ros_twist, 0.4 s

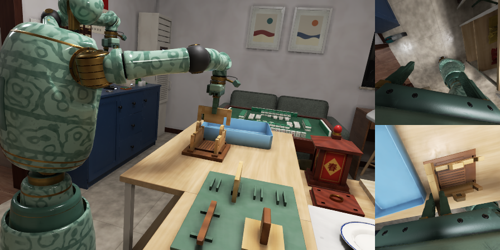R 635 -243 169, -1 0 -100, -85 -53 0, 11. L 410 347 330, 0 0 -100, 0 -100 0, 110. Base. Camera -219 -1045 392, 64 73 -25, 76 -64 9

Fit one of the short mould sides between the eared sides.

right_twist: {linear: {x: 0.003, y: 0.004, z: -0.037}, angular: {x: 0.00, y: 0.00, z: 0.01}}
right_gripper: {position: 0.000}
left_twist: {linear: {x: 0.000, y: 0.000, z: 0.000}, angular: {x: 0.00, y: 0.00, z: 0.00}}
left_gripper: {position: 0.110}
cmd_vel: {linear: {x: 0.000, y: 0.000}, angular: {z: 0.000}}
